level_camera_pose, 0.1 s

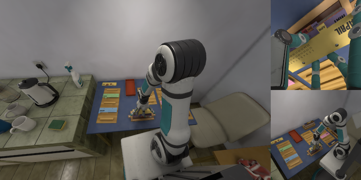R 61 763 397, 1 100 0, -9 0 100, 48, tips 0 -33 147, 98 -32 141, 19 25 147, -19 25 147, -98 -32 141. Base. Camera 844, 0 77 64, 100 0 0
R515691349501600500491500600048t500500500i500500500m500500500r500500500l500500500 B500500500

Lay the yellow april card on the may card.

R515691349501600500491500600033t500508497i504499497m499495498r501494498l496499496
